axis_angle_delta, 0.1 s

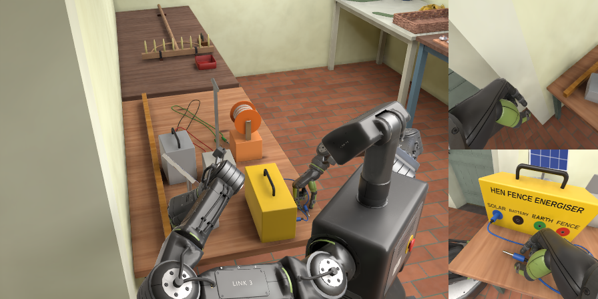R 356 -372 835, -33 34 -88, 71 70 0, 11, tips 16 28 124, 15 65 126, 7 44 74, -10 40 66, -22 39 59. L 403 203 1146, 15 -21 -96, -82 -58 0, 2, tips 15 -34 124, 16 -59 125, 6 -44 75, -10 -40 66, -21 -39 60. Base. Camera -201 811 1891, 52 -67 -53, -80 -60 -3

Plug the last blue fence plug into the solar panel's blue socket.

right position: -0.2 0.1 -0.4; rotation: -0.74 0.48 0.46 0.2; gripper: 1.2; thumb: 0.0 0.0 0.0; index: 0.0 0.1 0.0; middle: 0.0 0.0 0.0; ring: 0.0 0.0 0.0; little: 0.0 0.0 0.0
left position: 0.0 0.0 0.0; rotation: -0.32 -0.94 0.08 0.1; gripper: 0.2; thumb: 0.0 0.0 0.0; index: 0.0 0.0 0.0; middle: 0.0 0.1 0.0; ring: 0.0 0.0 0.1; little: 0.1 0.0 0.0
base: 0.0 0.0 0.0
